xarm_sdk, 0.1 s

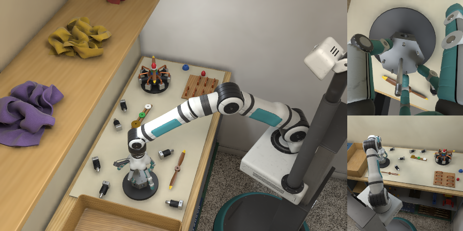R 516 479 97, 0 2 -100, 11 -99 -2, 62, tips 0 -47 146, 96 -31 142, 18 28 143, -22 30 144, -90 -29 145. Base. Camera -181 1076 1487, 43 -52 -74, -77 -64 0
arm.set_servo_cartesian([516.2, 479.4, 96.9, -179.1, -0.1, 6.4])
arm.set_gripper_position(335)
arm.move_thumb(0.0, -46.9, 146.0)
arm.move_index(96.5, -31.3, 142.1)
arm.move_middle(18.4, 28.0, 143.2)
arm.move_ring(-22.1, 29.7, 143.9)
arm.move_little(-89.6, -29.3, 144.6)
base.move(0.0, 0.0, 0.0)

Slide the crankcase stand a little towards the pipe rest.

arm.set_servo_cartesian([514.9, 473.8, 83.3, -179.8, 0.2, 6.3])
arm.set_gripper_position(254)
arm.move_thumb(0.0, -29.5, 141.9)
arm.move_index(96.1, -31.2, 142.3)
arm.move_middle(18.5, 26.5, 143.3)
arm.move_ring(-19.1, 26.3, 143.8)
arm.move_little(-88.6, -29.2, 145.6)
base.move(-0.1, 0.3, 0.0)
